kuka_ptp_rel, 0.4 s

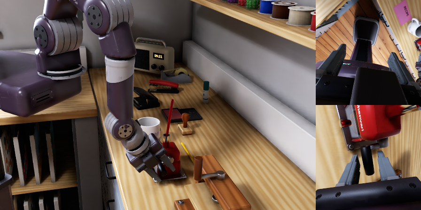R joints 100 23 82 78 111 37 -81, 138 -473 50, 53 -27 -81, 59 -57 57, 40. L joints -40 1 4 118 0 56 41, 285 -5 399, 0 0 -100, 0 -100 0, 94. Torso joints 868. Camera -677 -944 645, 79 48 -38, 52 -86 0

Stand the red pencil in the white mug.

R: PTP_REL {A1 0.89, A2 -1.08, A3 -0.41, A4 1.39, A5 -1.11, A6 -0.07, A7 0.34}
R: GRIP(43.9)
L: PTP_REL {A1 0.06, A2 -0.11, A3 0.02, A4 0.12, A5 0.02, A6 -0.06, A7 -0.09}
